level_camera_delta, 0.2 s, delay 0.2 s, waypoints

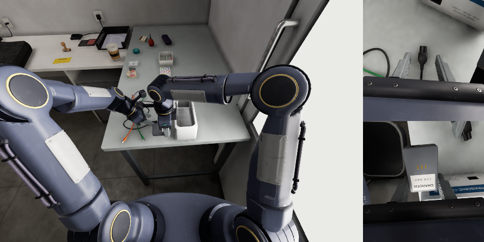R -64 532 367, 0 100 0, -8 0 100, 49. L -157 582 456, 46 86 22, 43 0 -90, 46. Camera 1423, 0 79 61, 100 0 0

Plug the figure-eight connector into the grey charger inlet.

R500500500500500500490 L500515501500500500500
